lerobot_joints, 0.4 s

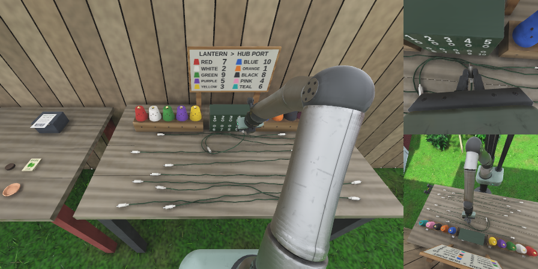R joints 22 35 18 106 -6 12 -14, 650 -57 89, 49 7 -87, 16 -99 1, 11. Torso joints 491. Base. Head 0 46. Camera 13 150 704, 70 0 -72, 0 -100 0
{"j1.pos": 21.8, "j2.pos": 35.4, "j3.pos": 17.5, "j4.pos": 105.7, "j5.pos": -6.1, "j6.pos": 11.7, "j7.pos": -13.5, "grip.pos": 10, "t1.pos": 490.7, "forward.pos": 0.0, "left.pos": 0.0, "turn_left.pos": 0.0, "pan.pos": 0.0, "tilt.pos": 45.8}

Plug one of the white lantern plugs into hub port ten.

{"j1.pos": 17.3, "j2.pos": 39.6, "j3.pos": 9.8, "j4.pos": 102.9, "j5.pos": -4.5, "j6.pos": 8.7, "j7.pos": -7.8, "grip.pos": 0, "t1.pos": 490.8, "forward.pos": 0.0, "left.pos": 0.1, "turn_left.pos": 0.0, "pan.pos": 0.0, "tilt.pos": 45.8}
